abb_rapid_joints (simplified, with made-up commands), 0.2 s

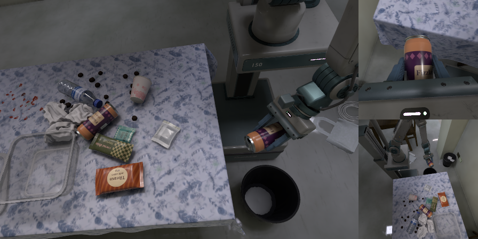R joints 2 33 7 139 -96 38 -15, 434 -96 822, 22 -54 -81, -93 -37 -1, 54. Torso joints 493. Camera 678 -283 1397, -49 -8 -87, 2 99 -11
MoveAbsJ [2.1,32.7,7.1,138.9,-96.4,37.7,-14.7], v10, fine, tool0;
g_MoveTo 54.0;
Set_torso [492.8];

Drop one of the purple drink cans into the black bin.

MoveAbsJ [-0.6,41.0,9.4,137.2,-109.7,41.0,-5.8], v300, fine, tool0;
g_MoveTo 52.4;
